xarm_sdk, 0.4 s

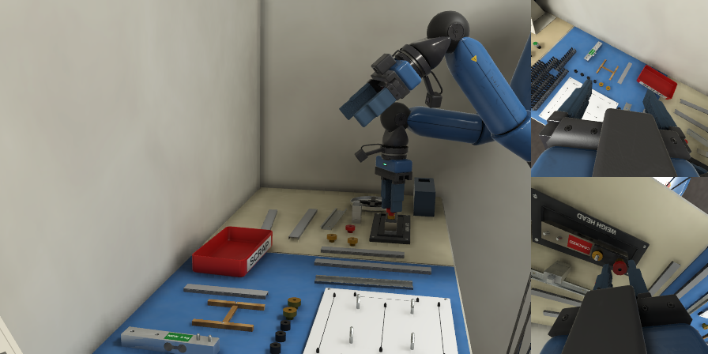R 456 -18 84, 0 0 -100, -65 76 0, 31. L 479 409 362, 68 33 -66, 43 -90 0, 94. Base. Camera 268 1574 497, 31 -93 -21, -95 -31 0
right.set_servo_cartesian([456.4, -17.8, 83.8, 179.9, -0.1, -139.4])
right.set_gripper_position(283)
left.set_servo_cartesian([479.3, 408.6, 361.7, -179.9, -48.8, 25.7])
left.set_gripper_position(850)
base.move(0.0, 0.0, 0.0)

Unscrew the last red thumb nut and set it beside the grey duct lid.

right.set_servo_cartesian([456.0, -18.0, 76.4, 179.9, -0.2, -139.4])
right.set_gripper_position(2)
